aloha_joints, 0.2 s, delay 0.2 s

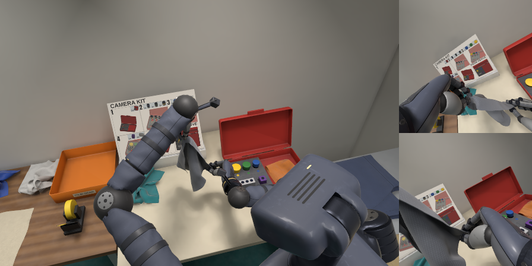R joints 51 20 -69 117 -17 -97 139, 580 -18 194, 77 46 -43, 57 -81 14, 0, tips 14 39 125, 21 50 125, 4 48 126, -12 47 122, -28 49 109. L joints 107 22 -74 84 70 -97 59, 598 65 378, 0 0 -100, -100 -2 0, 0, tips 17 -47 122, 26 -57 126, 4 -53 124, -13 -49 122, -27 -51 109. Torso joints 648. Base. Camera -77 249 977, 72 -26 -64, -39 -92 -7
[1.867, 0.388, -1.287, 1.473, 1.230, -1.686, 1.034, 0.00, 0.017, -0.047, 0.122, 0.026, -0.057, 0.126, 0.004, -0.053, 0.124, -0.013, -0.049, 0.122, -0.027, -0.051, 0.109, 0.893, 0.351, -1.203, 2.044, -0.305, -1.685, 2.419, 0.00, 0.014, 0.039, 0.125, 0.021, 0.050, 0.125, 0.004, 0.048, 0.126, -0.012, 0.047, 0.122, -0.028, 0.049, 0.109, 0.648, 0.000, 0.000, 0.000]

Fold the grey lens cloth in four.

[1.867, 0.388, -1.287, 1.473, 1.230, -1.686, 1.034, 0.00, 0.019, -0.073, 0.107, 0.019, -0.036, 0.117, 0.004, -0.047, 0.121, -0.013, -0.049, 0.122, -0.027, -0.052, 0.109, 0.893, 0.352, -1.203, 2.045, -0.305, -1.685, 2.419, 0.00, 0.019, 0.075, 0.106, 0.019, 0.029, 0.115, 0.005, 0.037, 0.120, -0.012, 0.047, 0.122, -0.028, 0.049, 0.109, 0.648, 0.000, 0.000, 0.000]
